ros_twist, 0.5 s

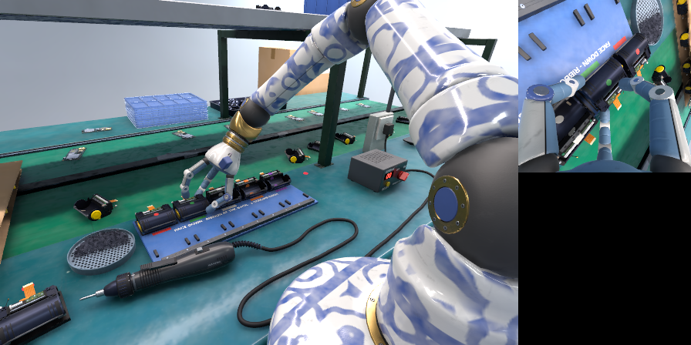R 576 29 40, 7 63 -77, 90 30 32, 60, tips 0 -41 146, 28 16 145, -35 21 146. Base. Camera 41 283 399, 69 -57 -44, -63 -78 3

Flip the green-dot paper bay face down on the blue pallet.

twist: {linear: {x: 0.000, y: 0.000, z: 0.000}, angular: {x: 0.02, y: 0.00, z: 0.00}}
gripper: {position: 0.069}
thumb: {thumb_x: 0.000, thumb_y: -0.022, thumb_z: 0.002}
index: {index_x: 0.009, index_y: 0.006, index_z: 0.001}
middle: {middle_x: -0.021, middle_y: 0.021, middle_z: 0.003}
cmd_vel: {linear: {x: 0.000, y: 0.000}, angular: {z: 0.000}}
